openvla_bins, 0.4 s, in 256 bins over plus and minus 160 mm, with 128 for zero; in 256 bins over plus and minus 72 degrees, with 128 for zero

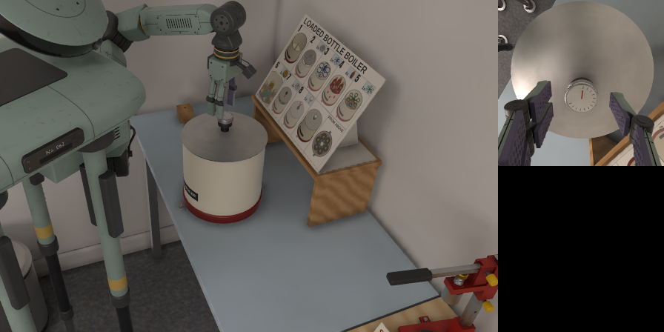R -69 -165 1382, -8 78 62, 51 -51 70, 64. Base. Camera 1810, 6 -78 -63

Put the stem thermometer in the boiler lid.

74 95 141 128 128 128 191 128 128 128
